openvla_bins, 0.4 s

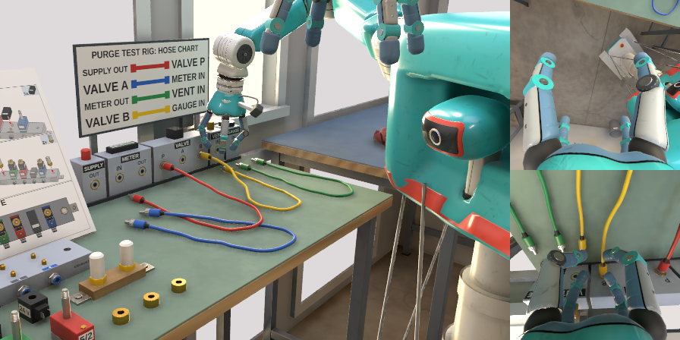R -74 -57 1205, -14 92 38, -99 -11 -9, 40, tips 0 -24 123, 24 0 123, 0 30 124, -24 0 123. L 82 -116 481, -3 95 31, -31 -30 90, 126, tips 0 73 123, 73 0 123, 0 -73 123, -73 0 123. Base. Camera 392, 3 -95 -31

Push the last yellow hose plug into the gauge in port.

147 155 140 114 140 114 69 128 128 128 128 128 128 128 124 128 128 128 128 128 128 128 128 128 128 255 128 128 128 128 128 128 128 128 128 128 128 128 128 128 128
